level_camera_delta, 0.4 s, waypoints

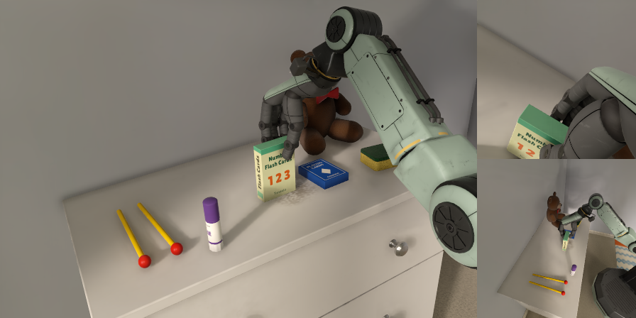R 52 328 727, -17 98 -11, -55 0 84, 25, tips 19 32 149, 27 76 150, 5 75 150, -16 70 146. Camera 431, -4 43 90, 100 9 0

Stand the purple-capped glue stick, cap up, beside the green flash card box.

R499474499500500500521t500490500i500513500m500513500r500514500
